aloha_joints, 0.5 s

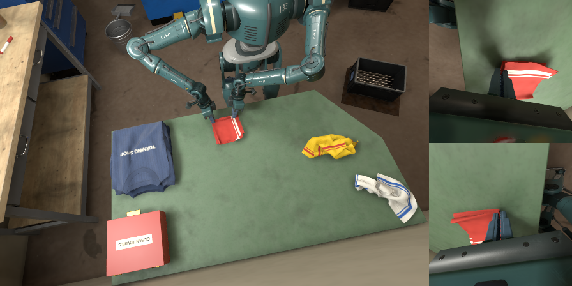R joints 60 83 -102 131 47 -45 -29, 309 -286 822, 27 19 -95, -96 0 -27, 4. L joints 79 -14 -115 94 57 -65 29, 304 -169 824, 26 -20 -95, 96 0 27, 3. Torso joints 424. Base. Camera 872 -294 1843, -39 -1 -92, 18 98 -8
[1.376, -0.248, -2.011, 1.633, 0.988, -1.139, 0.508, 0.03, 1.044, 1.451, -1.780, 2.290, 0.822, -0.787, -0.507, 0.04, 0.424, 0.000, 0.000, 0.000]

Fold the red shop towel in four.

[1.372, -0.245, -2.007, 1.638, 1.008, -1.146, 0.501, 0.14, 1.046, 1.453, -1.780, 2.294, 0.849, -0.804, -0.516, 0.14, 0.424, 0.000, 0.000, 0.000]
